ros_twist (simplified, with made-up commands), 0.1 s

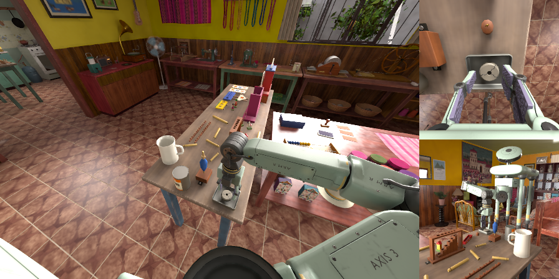R 543 71 54, 0 0 -100, -10 -99 0, 53. Base. Camera 235 31 584, 71 27 -65, 36 -93 0

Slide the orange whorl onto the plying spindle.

twist: {linear: {x: 0.169, y: -0.017, z: 0.090}, angular: {x: 0.03, y: 0.19, z: -0.80}}
gripper: {position: 0.053}
cmd_vel: {linear: {x: 0.000, y: 0.000}, angular: {z: 0.00}}
